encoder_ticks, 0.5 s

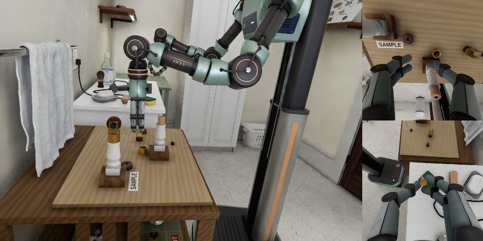R joints 24 19 86 58 -108 -3, 523 -218 243, -4 61 -79, 97 22 12, 3, tips 0 -11 145, 12 14 147, -12 4 143. L joints 19 16 84 16 -106 97, 503 338 142, -5 -1 -100, 15 -99 0, 44, tips 0 31 145, 12 -30 146, -12 -30 146. Torso joints 849. Base. Camera 371 1051 395, 0 -95 -30, -99 -3 10
2320,2261,3022,2705,814,2010,3,0,-11,145,12,14,147,-12,4,143,2259,2228,3005,2228,846,3153,44,0,31,145,12,-30,146,-12,-30,146,849,0,0,2048

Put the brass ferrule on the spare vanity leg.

2318,2257,3029,2701,812,2014,0,0,-5,141,12,1,142,-12,4,143,2256,2233,3006,2235,849,3153,44,0,31,146,12,-30,147,-12,-30,147,849,19,-41,1974
